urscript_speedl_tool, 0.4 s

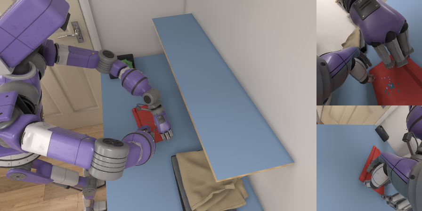R -85 915 544, 18 98 11, -34 -5 94, 29, tips 15 25 124, 21 69 125, 4 69 125, -13 69 122. L 4 915 576, 17 98 5, -36 2 93, 30, tips 15 -25 124, 21 -69 125, 4 -69 125, -12 -70 122. Base. Camera 1700, -2 76 65, 100 3 0

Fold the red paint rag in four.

speedl(in_tool([0.006, 0.003, 0.027, 0.00, 0.00, 0.00]), a=5) # right
rq_move(176) # right
set_thumb([0.000, 0.000, 0.000]) # right
set_index([0.000, 0.000, 0.000]) # right
set_middle([0.000, 0.000, 0.000]) # right
set_ring([0.000, 0.000, 0.000]) # right
speedl(in_tool([0.005, 0.008, 0.027, 0.00, 0.00, 0.00]), a=5) # left
rq_move(177) # left
set_thumb([0.000, 0.000, 0.000]) # left
set_index([0.000, 0.000, 0.000]) # left
set_middle([0.000, 0.000, 0.000]) # left
set_ring([0.000, 0.000, 0.000]) # left
set_base([0.000, 0.000, 0.000])
